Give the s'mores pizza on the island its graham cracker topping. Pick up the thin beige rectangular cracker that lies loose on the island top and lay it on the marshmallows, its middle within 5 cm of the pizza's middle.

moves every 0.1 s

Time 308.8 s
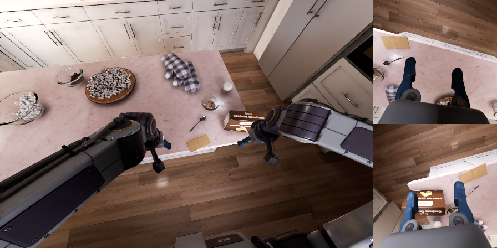C563 R563617288500600500402500483072e599546248 L474610280500600500402500483072e448530227

hold
R497501502500499500500
R492501505500498500500
R484503509502491500500
R476504513503481501500
R470505516505471502500
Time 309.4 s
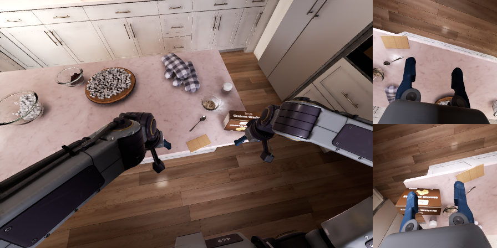C563 R559618291500600501403500475072e595545250 L474610280500600500402500483072e448530227

R468506517505466503500
R468506517506463503500
R468506517506462504500
R468506517506462505500
R468507516505462506500
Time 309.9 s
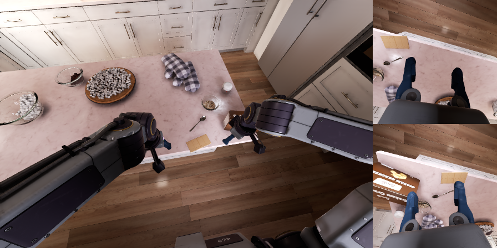C563 R548620297495600507423500436072e588544255 L474610280500600500402500483072e448530227

R469509515504462506500
R469510515504462506500
R470513514503462506500
R471516513503462507500e486512517
R473519512502462507500e486515518
